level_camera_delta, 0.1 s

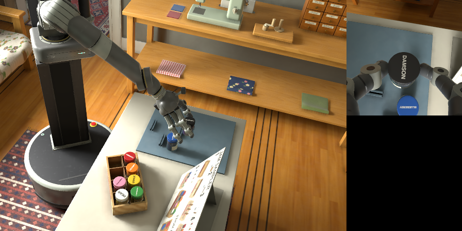R 158 1118 1142, 71 69 -10, -14 0 -99, 44, tips 0 -35 175, 30 100 173, 0 32 178, -30 102 173. Base. Camera 2087, 6 69 72, 100 -8 0

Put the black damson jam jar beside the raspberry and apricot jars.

R455500470500508500486t500514496i500495503m500478493r500495502
